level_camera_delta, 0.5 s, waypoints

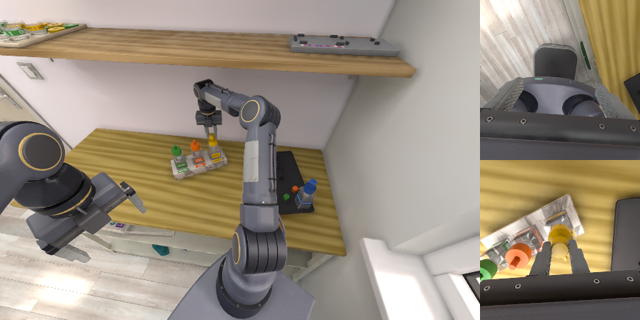R -136 541 665, 0 100 1, 100 0 3, 26. L -258 361 138, 0 100 0, 59 0 81, 110. Base. Head -54 47. Camera 729, 0 74 68, 100 0 0

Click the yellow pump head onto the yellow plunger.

R501500500499500500513 L500500502 B500500500 E501500
